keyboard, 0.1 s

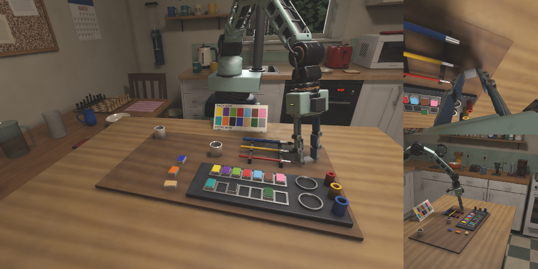R 300 341 524, 7 96 -26, 96 0 29, 42. Base. Camera 383, -2 45 89, 100 4 0

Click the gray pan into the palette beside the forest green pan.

> x40
